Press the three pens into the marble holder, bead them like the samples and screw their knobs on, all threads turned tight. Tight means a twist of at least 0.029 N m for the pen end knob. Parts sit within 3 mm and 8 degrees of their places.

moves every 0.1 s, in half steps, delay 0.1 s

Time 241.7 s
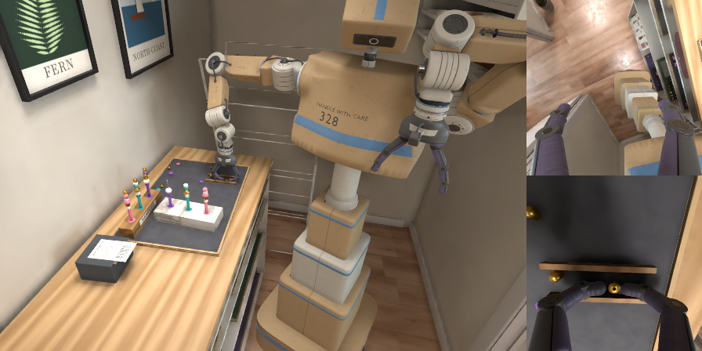C533 R469696543500600500599500485019t500480629i500516630e463582578 L587593402500600500418500557126t500575646i500426647e641523410

Ri500496501
Ri500496501
Ri500496501
Ri500495501
Rt500502500i500499500
Rt500504499i500496498
R498496502t500504499
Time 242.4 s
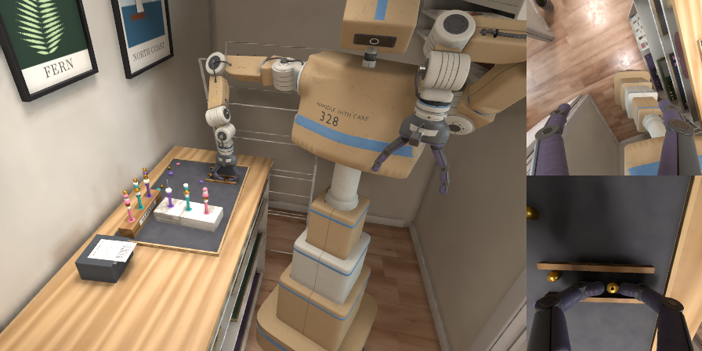C533 R469696543500600500599500485016t500480629i500513630e463582577 L587593402500600500418500557126t500575646i500426647e641523410

R500484500
R503466486500504500500t500502500
R507450463500510500500t500502500i500497500
R509440433500518500500
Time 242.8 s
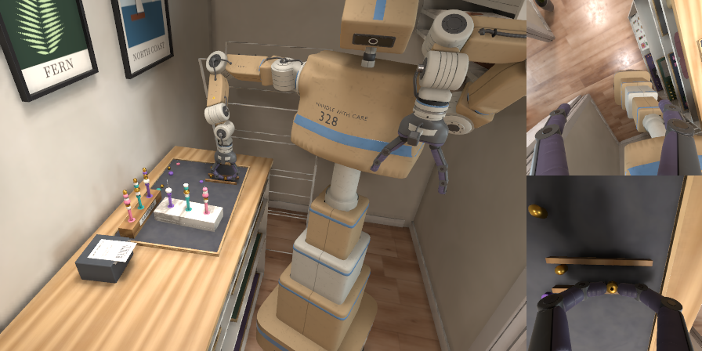C533 R470690539500600500598500482013t500482629i500511629e464581579 L587593402500600500418500557126t500575646i500426647e641523410

R508436403500526500500t500503499i500497499
R509436385502530500500i500496499
R509436379502532500500
R507434379500532500500t500503499
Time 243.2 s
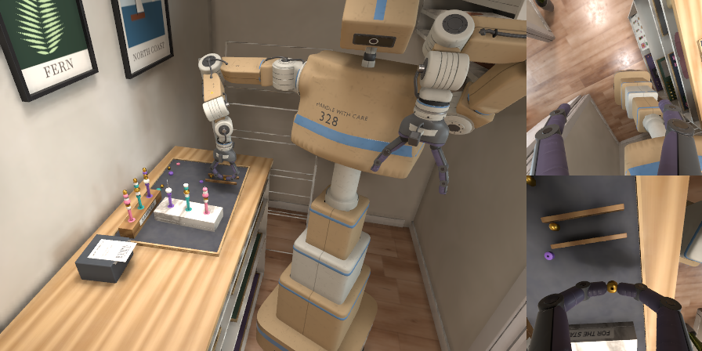C533 R471676516500600500592500461012t500483630i500511630e456581560 L587593401500600500418500557126t500575646i500426647e641523410

R503436383500532500500i500496498e477472383
R480440401500534500500e488456405 Le500500500
R444444424500534500500e497446440
R410450449500532500500e501456468
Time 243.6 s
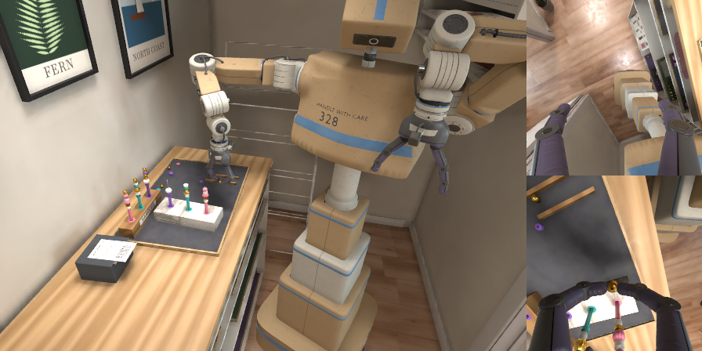C533 R465664494500600500580500439011t500483630i500511630e453573541 L587593401500600500418500557126t500575646i500426647e641523410

R387454467500532500500e502462480
R376456476500532500500e504468472
R374456476500532502500e505478458
R390464479500528502500e508484443
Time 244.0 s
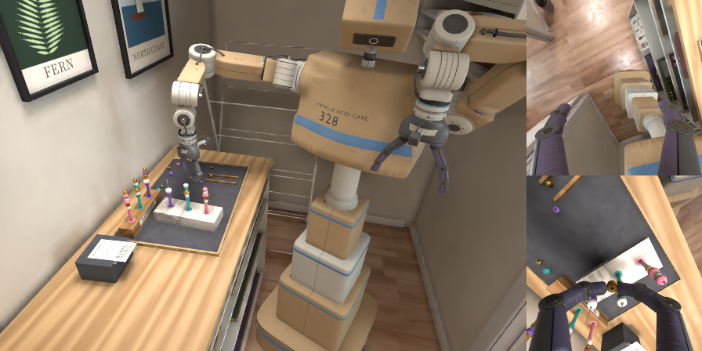C533 R438654487501600500562499422011t500483630i500511630e453566534 L587593402500600500418500557126t500575646i500426647e642523410

R415480485500522502500
R443492490500514504500
R474504498500506504500
R494508502
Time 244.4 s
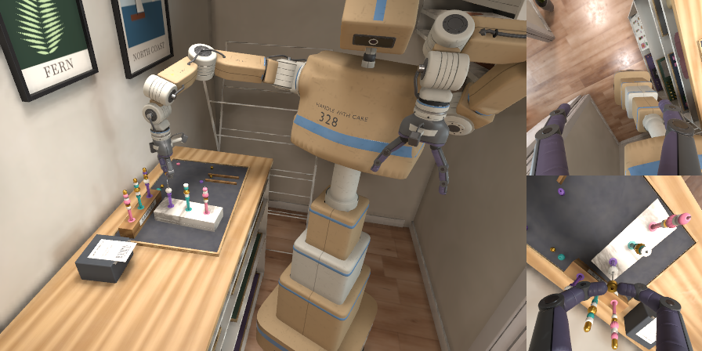C533 R424652484501600500553499415011t500483630i500511630e455565526 L587593401500600500418500557126t500575646i500426647e642523410

hold
hold
hold
R506504498
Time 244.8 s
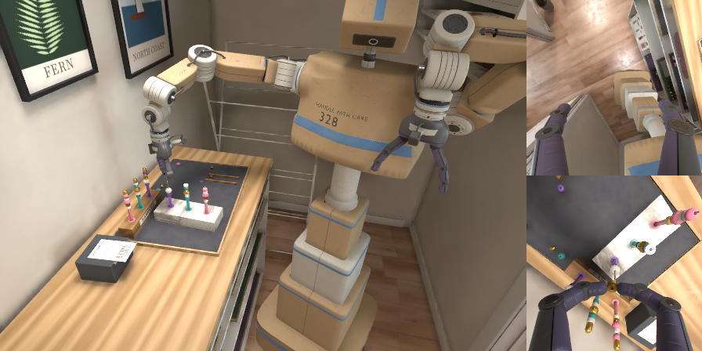C533 R424653484500600500553500415011t500483630i500511630e455566526 L587593402500600500418500557126t500575646i500426647e642523410

R508508495
R506510498
R504510500
R504510502
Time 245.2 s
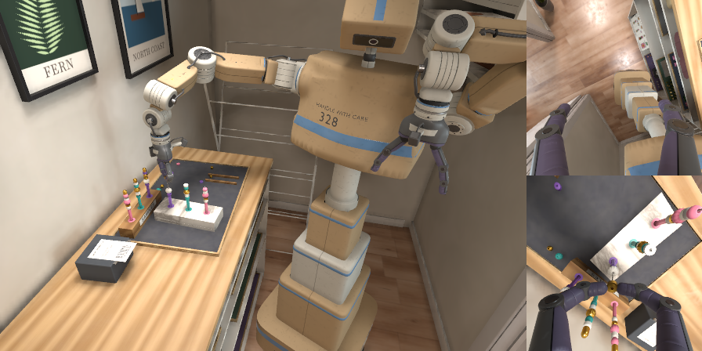C533 R424656483500600500553500415011t500483630i500511630e455567525 L587593402500600500418500557126t500575646i500426647e641523410

R504508502
R504506502
R504504502
hold
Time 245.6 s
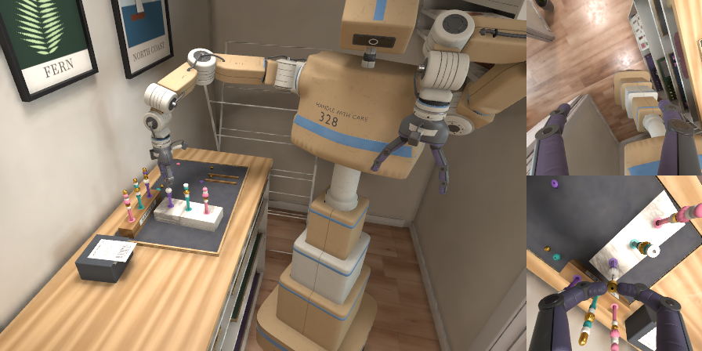C533 R424658483500600500553500415011t500483630i500511630e455569525 L587593402500600500418500557126t500575646i500426647e642523410

R504498502
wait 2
Rt500502499i500497498
Rt500501500i500499500
Rt500499500i500501500
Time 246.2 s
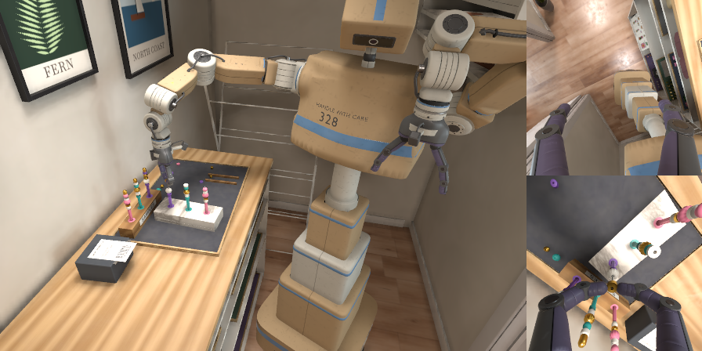C533 R425658483500600500553500415012t500483630i500511630e455569525 L587593402500600500418500557126t500575646i500426647e642523410

Rt500497500i500503500
Rt500495500i500505500
Rt500493500i500510500
Rt500497500
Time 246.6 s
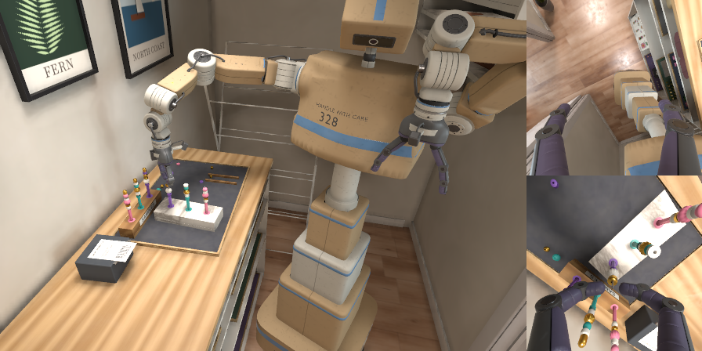C533 R425658483500600500553500415022t500477630i500516631e455569525 L587593402500600500418500557126t500575646i500426647e642523410

hold
Rt500501500i500502500
Rt500501500
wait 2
R504494502
R504486506
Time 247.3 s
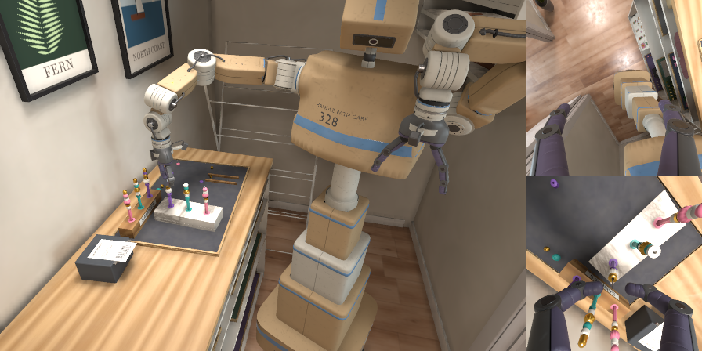C533 R425658483500600500553500415028t500477630i500522631e455569525 L587593402500600500418500557126t500575646i500426647e642523410

R507478515
R513474543
R516480573500498500500
R507504592500496500500
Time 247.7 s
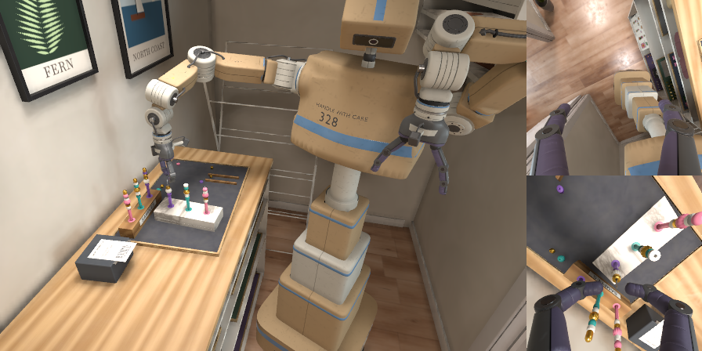C533 R426655488500600500553500415028t500477630i500522631e454567531 L587593401500600500418500557126t500575646i500426647e642523410

R492534597500496500500
R469564585502496500500
R450586574502494500500
R439590569500494500500
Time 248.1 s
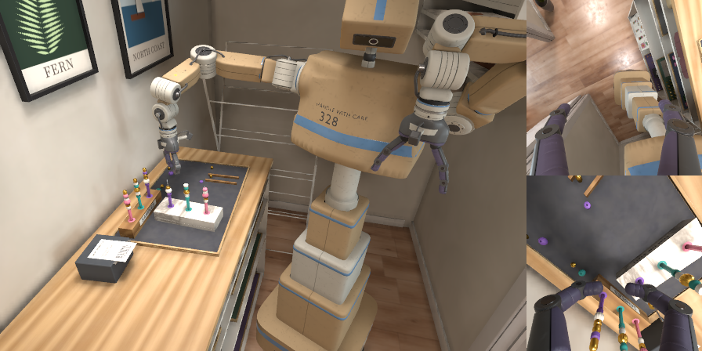C533 R421665509500600500556500417028t500477630i500522631e453573546 L587593402500600500418500557126t500575646i500426647e641523410

R437586569e498562476
R441576567500496502500
R448564558
R467540537
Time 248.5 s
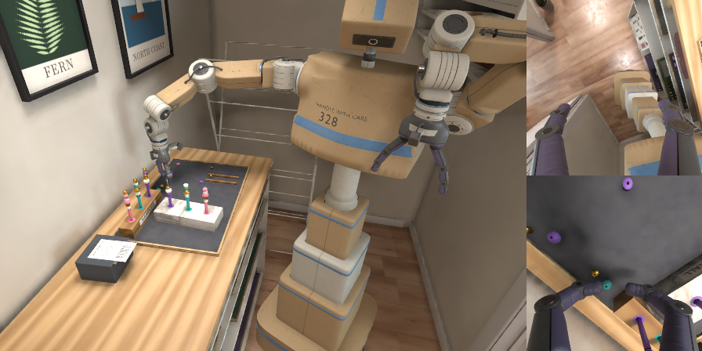C533 R408683524501600500558500419028t500477630i500522631e453587539 L587593402500600500418500557126t500575646i500426647e642523410

R483524517498498504500
R494510504
R502500500
R504496500
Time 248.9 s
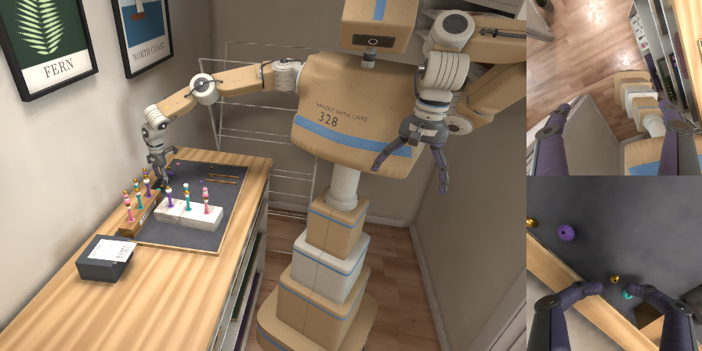C533 R404689528500600500559500419028t500477630i500522631e454592536 L587593402500600500418500557126t500575646i500426647e642523410

R504496502500500500500
hold
hold
R506504500
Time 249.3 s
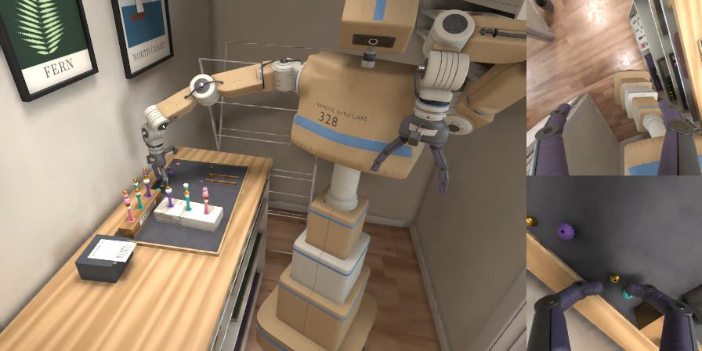C533 R404689528500600500559500420028t500477630i500522631e454592536 L587593402500600500418500557126t500575646i500426647e642523410

R506514500
R506522500
R504526500
R504520500
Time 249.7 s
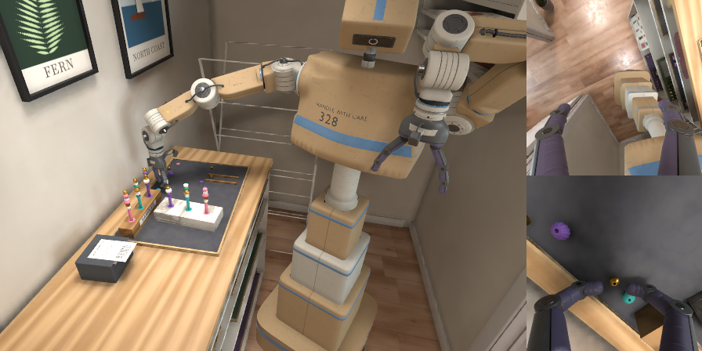C533 R404693527500600500559500419028t500477630i500522631e456598532 L587593402500600500418500557126t500575646i500426647e642523410

R506512500
hold
R504498502
hold
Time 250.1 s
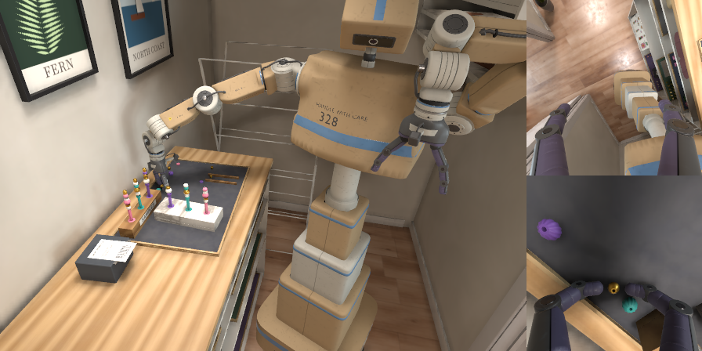C533 R404696527500600500559500420028t500477630i500522630e457600531 L587593402500600500418500557126t500575646i500426647e642523410

hold
Rt500504501i500495501
hold
Rt500504500
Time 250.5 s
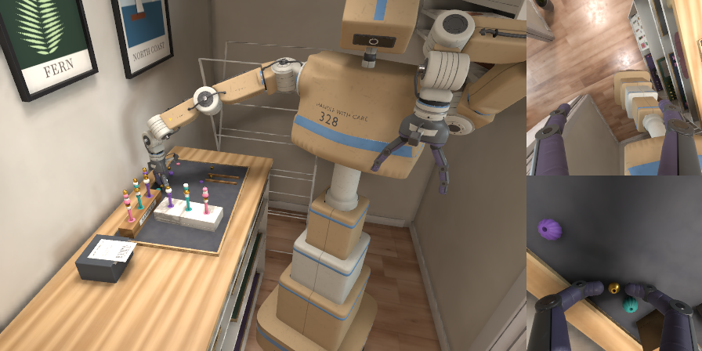C533 R404696527500600500559500420025t500479630i500521630e457600531 L587593402500600500418500557126t500575646i500426647e641523410

Rt500503500i500495500
Rt500503500i500495500
Rt500503500i500495500
Rt500503500i500495500
Rt500503500i500495500
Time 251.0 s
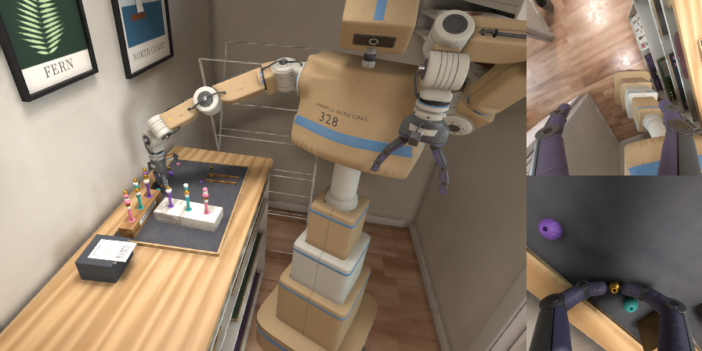C533 R403696527500600500559500420015t500483630i500515630e457600531 L587593402500600500418500557126t500575646i500426647e641523410

Rt500504500i500495500
Rt500501500i500498500
Rt500500499i500497498
Rt500501499i500496498
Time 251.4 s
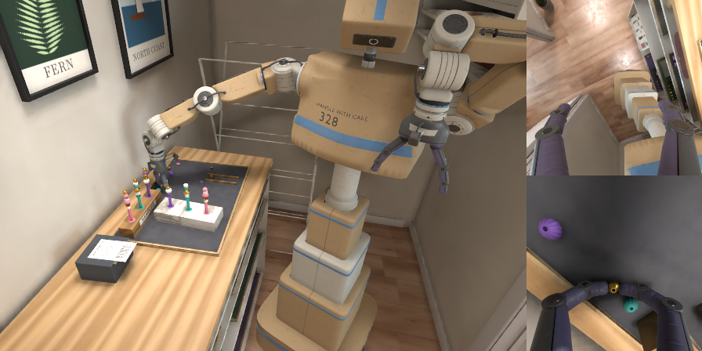C533 R404696527500600500559500420012t500485630i500513631e457600531 L587593402500600500418500557126t500575646i500426647e641523410

Rt500502499i500496498
R506488502
R506476500
R508452493
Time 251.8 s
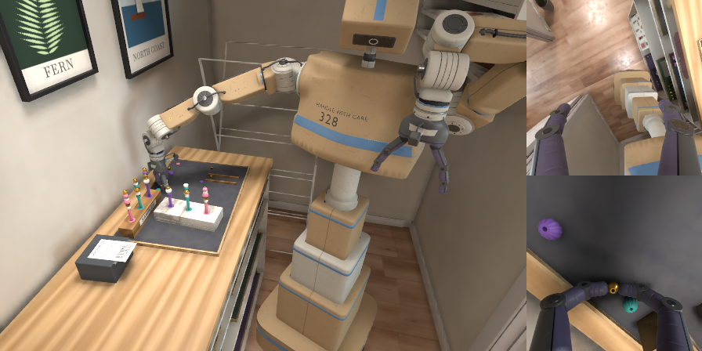C533 R404695527500600500559500420011t500484629i500512630e457600532 L587593402500600500418500557126t500575646i500426647e641523410

R515426483500502500500
R522404470500504500500
R529392458
R534396445502504498500
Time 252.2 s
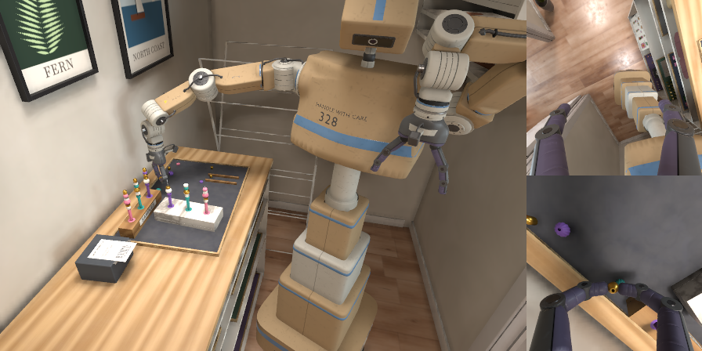C533 R406679522499600499558500419011t500484629i500512630e453582541 L587593402500600500418500557126t500575646i500426647e642523410

R539404431502506498500
R544422416
R549436406500504498500
R552446400500506498500e504464444
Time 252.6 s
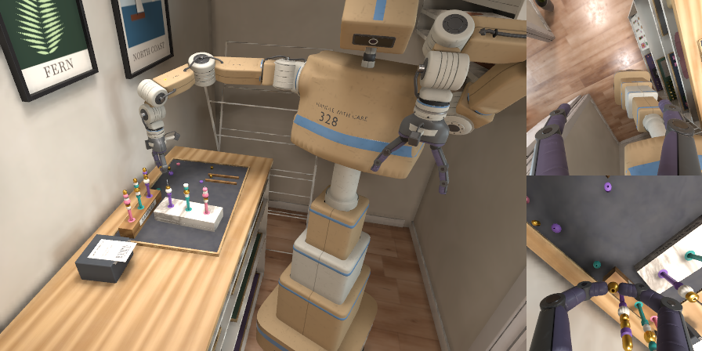C533 R414660506499600500556500417011t500484629i500512630e453573538 L587593402500600500418500557126t500575646i500426647e641523410

R553452404e509460433
R542466422500502500500e509472441
R532482445500502500500e508488453
R518496471e506498469
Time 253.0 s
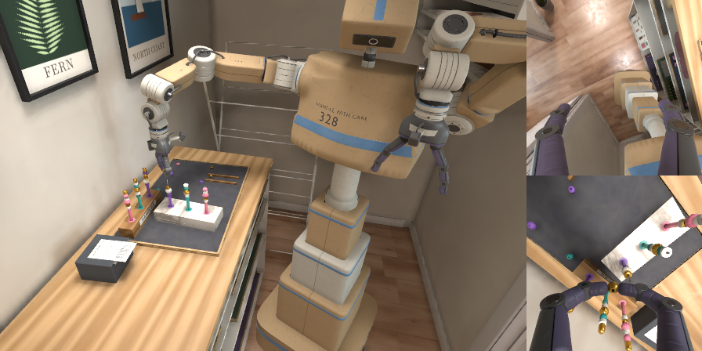C533 R423652487499600500553500415011t500484629i500512630e454566527 L587593401500600500418500557126t500575646i500426647e641523410

R507506491
R504504500
hold
hold
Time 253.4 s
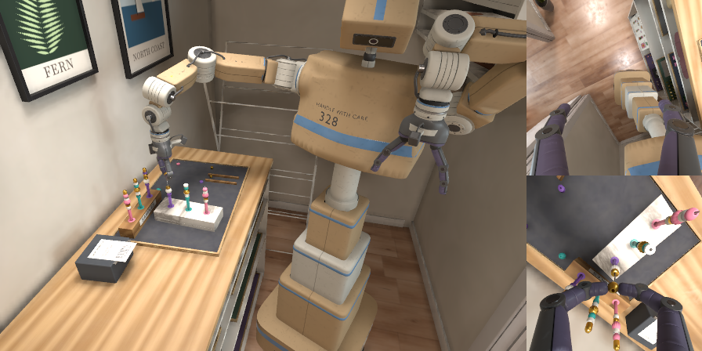C533 R424653484500600500553500415011t500484629i500512630e455567526 L587593402500600500418500557126t500575646i500426647e642523410

R504502500
R504508498
R504510500
R504510502
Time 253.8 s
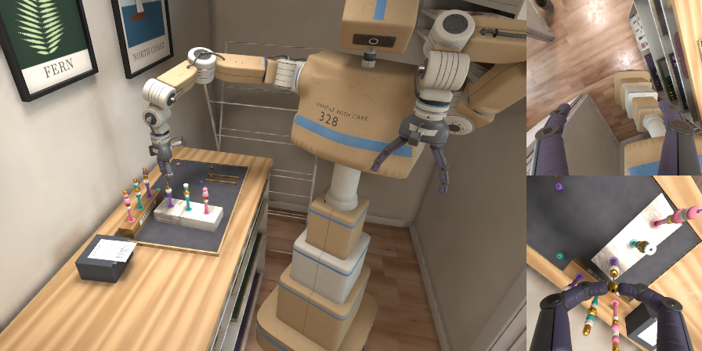C533 R424655484500600500553500415011t500484629i500512630e455568525 L587593402500600500418500557126t500575646i500426647e642523410

R504510502
R504508502
R504506500
R504504500
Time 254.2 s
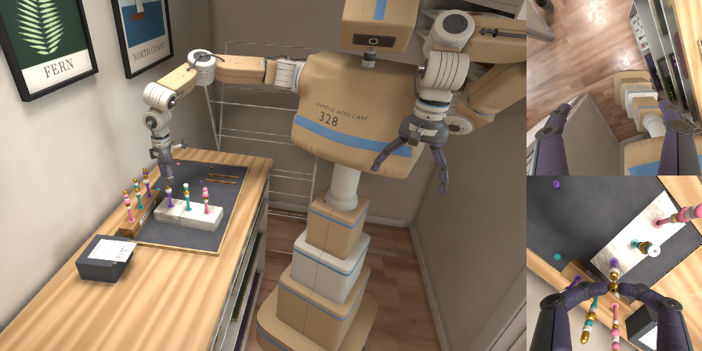C533 R424658484500600500553500415011t500484629i500512630e454569525 L587593402500600500418500557126t500575646i500426647e642523410

R504500502
R504498502
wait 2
Ri500498499
Rt500501500i500499500
Rt500499500i500501500
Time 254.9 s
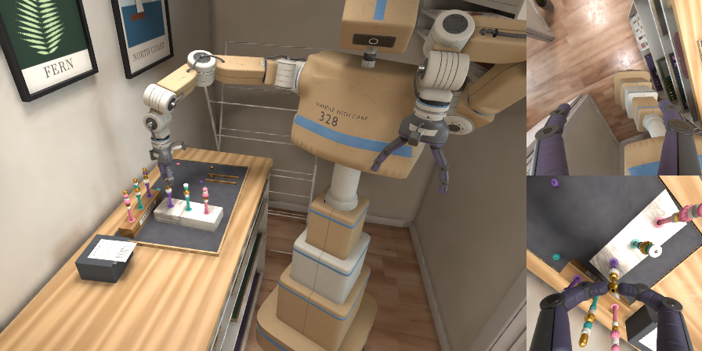C533 R424658484500600500553500415011t500484630i500512630e454570525 L587593402500600500418500557126t500575646i500426647e642523410

Rt500497500i500503500
Rt500494500i500505500
R504496502t500493500i500509500
Rt500496500i500507500
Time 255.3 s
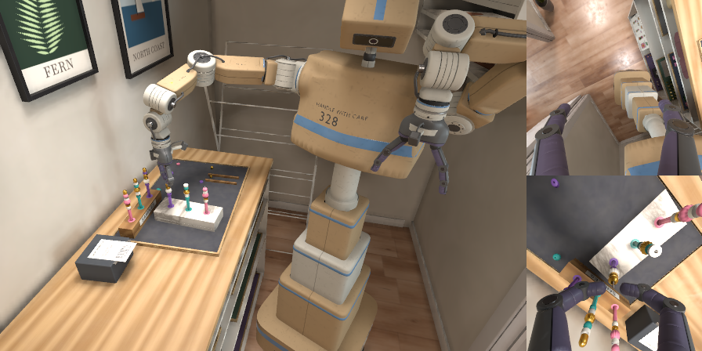C533 R424658484500600500553500415022t500479630i500517630e454570525 L587593402500600500418500557126t500575646i500426647e642523410

hold
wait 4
R504494502
R506488506
R509486513500502500500
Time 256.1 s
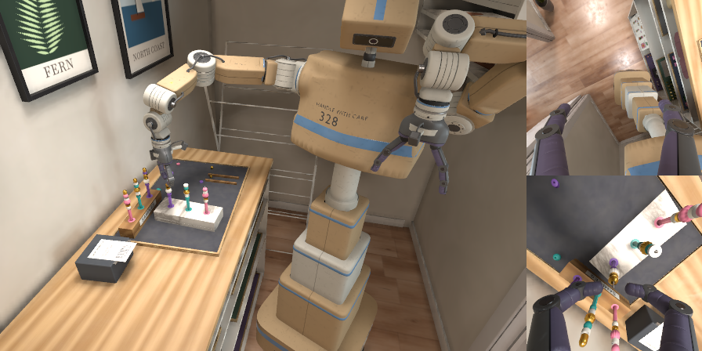C533 R424658484500600500553500415028t500477630i500522630e454569526 L587593402500600500418500557126t500575646i500426647e642523410

R515496537
R523510562500502500500
R531534588500502500500
R536552603500502500500
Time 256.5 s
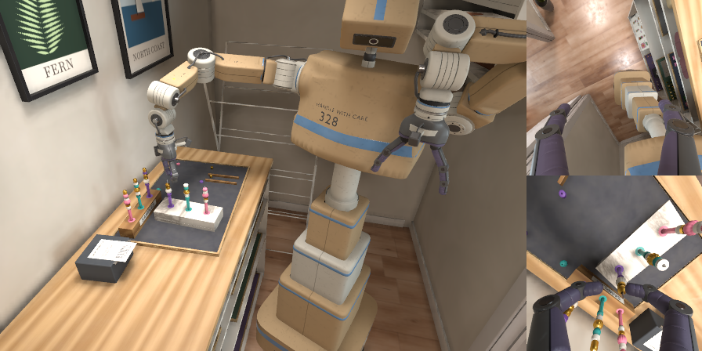C533 R428659494500600500552500414028t500477630i500522630e453571540 L587593402500600500418500557126t500575646i500426647e642523410

R541560611
R541560609500502500500
R541562609500504500500
R538560605
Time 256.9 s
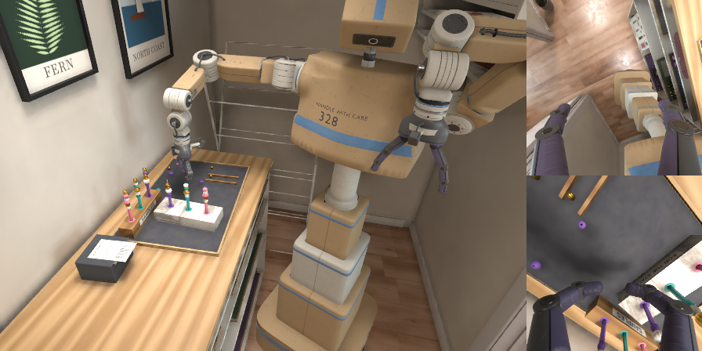C533 R436673518499600500550500414028t500477630i500522630e456578563 L587593402500600500418500557126t500575646i500426647e642523410

R536558596500502498500
R531554582
R520538553500502500500
R510522523
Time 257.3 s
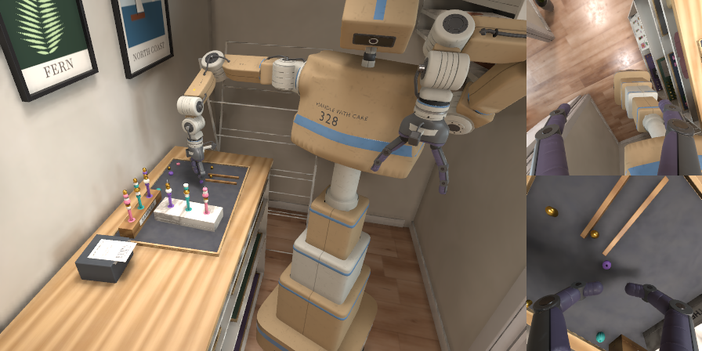C533 R442686537501600500549500413028t500477630i500522630e461581574 L587593402500600500418500557126t500575646i500426647e641523410

R505510510
hold
hold
hold
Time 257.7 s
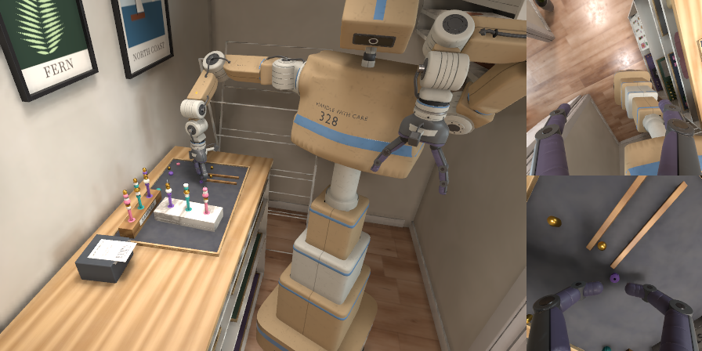C533 R443688539500600500548500412028t500477630i500522630e461581574 L587593402500600500418500557126t500575646i500426647e641523410

hold
hold
R502496498
hold
hold
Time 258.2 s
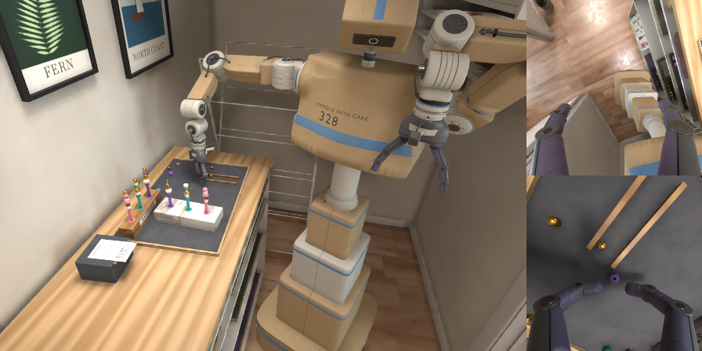C533 R443688539500600500548500412028t500477630i500522630e461581574 L587593402500600500418500557126t500575646i500426647e641523410

hold
R502508500
R502518500
R504524502
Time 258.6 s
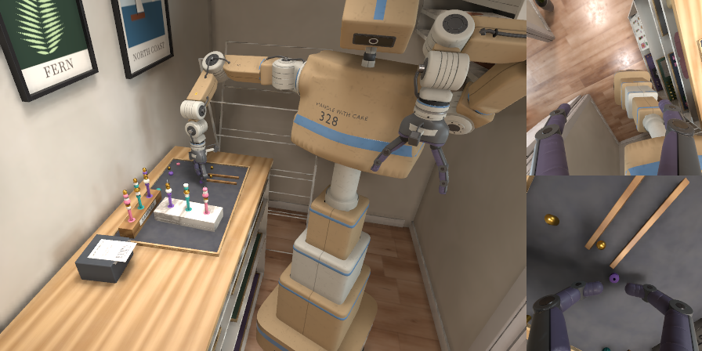C533 R442690538500600500548500412028t500477630i500522630e461581573 L587593402500600500418500557126t500575646i500426647e641523410

R504526502
R504522502
R502514500
hold
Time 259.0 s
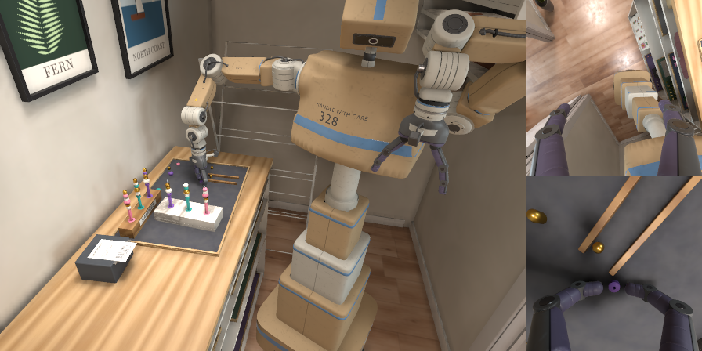C533 R443696539500600500548500412028t500477629i500522630e459583569 L587593402500600500418500557126t500575646i500426647e641523410

Ri500500501
hold
Rt500501501
Rt500505501i500496501
hold
